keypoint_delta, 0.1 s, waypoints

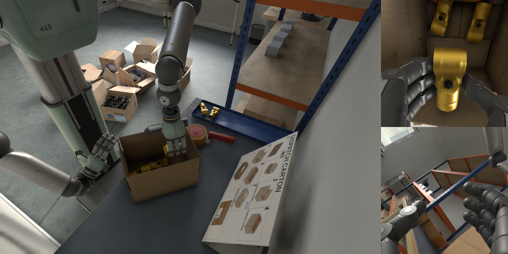R -321 680 570, 48 -46 74, 12 -81 -58, 50, tips 0 -34 145, 23 33 146, 0 33 147, -23 33 147. L -36 600 464, 7 99 -11, -31 13 94, 26, tips 0 28 145, 23 -13 147, 0 -16 147, -23 -15 147. Base. Camera 776, 3 72 70, 100 -4 0

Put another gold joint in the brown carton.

R500500501499505503501497498t500500500i500500500m500501500r500500500 L519590488505498491499502517t500479493i500510496m500512496r500512496 B500500500
